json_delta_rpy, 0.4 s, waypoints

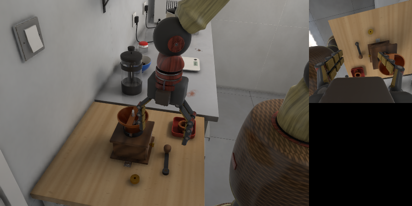R 465 100 161, 0 -1 -100, 97 -24 0, 116. Camera 465 588 608, 5 -81 -58, -99 -9 4

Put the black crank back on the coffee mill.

{"arm": {"position": {"x": -16.7, "y": 13.0, "z": -98.0}, "rotation": {"roll": 0.5, "pitch": 0.4, "yaw": 13.5}}}
